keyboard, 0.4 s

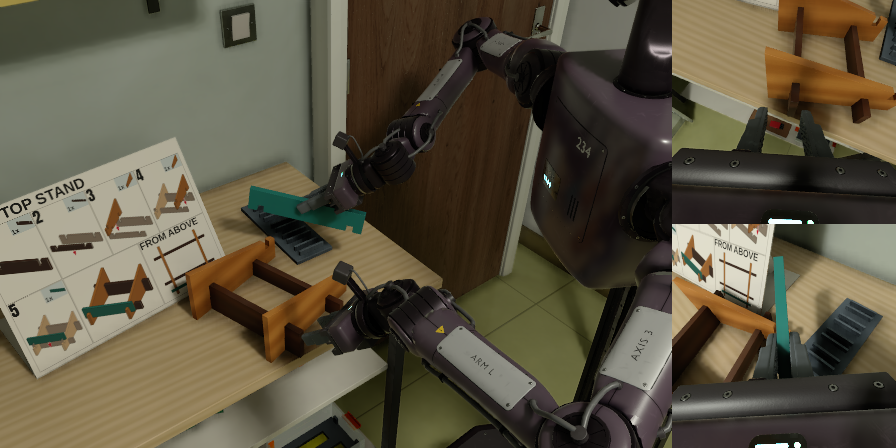R -60 752 1088, -82 55 14, 16 -1 99, 12. L -28 796 779, -63 65 42, 56 0 83, 36. Base. Camera 904, 0 59 81, 100 0 0

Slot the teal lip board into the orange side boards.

R> d18 f16 s49 k3 e15 l5 x12
